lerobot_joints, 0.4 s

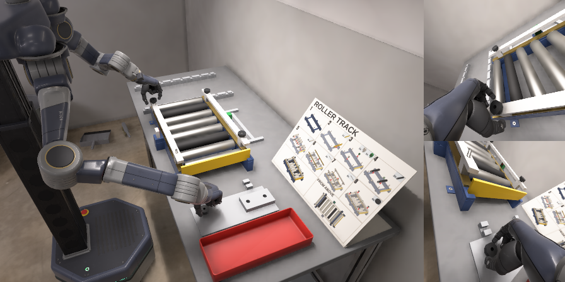R joints 86 65 -100 59 112 -57 -80, 430 -487 27, 0 0 -100, 76 64 0, 20, tips 15 22 125, 15 70 126, 6 43 74, -10 40 66, -21 39 59. L joints 42 41 -97 120 4 -105 82, 399 109 131, 1 0 -100, -94 -34 0, 33, tips 15 -14 124, 15 -79 126, 7 -44 74, -10 -40 66, -22 -39 60. Torso joints 638. Base. Camera 233 -1084 794, 28 74 -61, 93 -36 -1
{"right_j1.pos": 85.6, "right_j2.pos": 65.2, "right_j3.pos": -100.0, "right_j4.pos": 58.7, "right_j5.pos": 112.2, "right_j6.pos": -56.7, "right_j7.pos": -80.3, "right_grip.pos": 20, "right_thumb_x.pos": 15.0, "right_thumb_y.pos": 22.1, "right_thumb_z.pos": 124.6, "right_index_x.pos": 15.2, "right_index_y.pos": 70.0, "right_index_z.pos": 125.7, "right_middle_x.pos": 6.0, "right_middle_y.pos": 43.5, "right_middle_z.pos": 73.8, "right_ring_x.pos": -9.6, "right_ring_y.pos": 40.0, "right_ring_z.pos": 66.0, "right_little_x.pos": -20.9, "right_little_y.pos": 39.4, "right_little_z.pos": 59.2, "left_j1.pos": 42.3, "left_j2.pos": 41.3, "left_j3.pos": -97.3, "left_j4.pos": 119.6, "left_j5.pos": 4.4, "left_j6.pos": -105.3, "left_j7.pos": 81.9, "left_grip.pos": 34, "left_thumb_x.pos": 15.4, "left_thumb_y.pos": -13.9, "left_thumb_z.pos": 124.2, "left_index_x.pos": 15.0, "left_index_y.pos": -79.2, "left_index_z.pos": 125.5, "left_middle_x.pos": 6.7, "left_middle_y.pos": -43.9, "left_middle_z.pos": 73.8, "left_ring_x.pos": -9.7, "left_ring_y.pos": -40.5, "left_ring_z.pos": 65.8, "left_little_x.pos": -21.6, "left_little_y.pos": -39.3, "left_little_z.pos": 59.7, "t1.pos": 638.3, "forward.pos": 0.0, "left.pos": 0.0, "turn_left.pos": 0.0}

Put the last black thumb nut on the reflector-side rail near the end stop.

{"right_j1.pos": 85.4, "right_j2.pos": 64.4, "right_j3.pos": -99.9, "right_j4.pos": 57.9, "right_j5.pos": 111.7, "right_j6.pos": -56.4, "right_j7.pos": -81.0, "right_grip.pos": 1, "right_thumb_x.pos": 14.9, "right_thumb_y.pos": 26.8, "right_thumb_z.pos": 123.7, "right_index_x.pos": 15.2, "right_index_y.pos": 61.3, "right_index_z.pos": 125.8, "right_middle_x.pos": 6.0, "right_middle_y.pos": 43.3, "right_middle_z.pos": 73.8, "right_ring_x.pos": -9.7, "right_ring_y.pos": 40.0, "right_ring_z.pos": 65.8, "right_little_x.pos": -20.7, "right_little_y.pos": 39.5, "right_little_z.pos": 59.2, "left_j1.pos": 42.3, "left_j2.pos": 41.3, "left_j3.pos": -97.2, "left_j4.pos": 119.6, "left_j5.pos": 4.4, "left_j6.pos": -105.3, "left_j7.pos": 81.9, "left_grip.pos": 34, "left_thumb_x.pos": 15.5, "left_thumb_y.pos": -13.9, "left_thumb_z.pos": 124.9, "left_index_x.pos": 15.1, "left_index_y.pos": -79.0, "left_index_z.pos": 125.5, "left_middle_x.pos": 6.7, "left_middle_y.pos": -44.0, "left_middle_z.pos": 73.1, "left_ring_x.pos": -9.8, "left_ring_y.pos": -40.6, "left_ring_z.pos": 65.8, "left_little_x.pos": -21.5, "left_little_y.pos": -39.7, "left_little_z.pos": 59.3, "t1.pos": 638.4, "forward.pos": 0.1, "left.pos": -0.1, "turn_left.pos": 0.0}
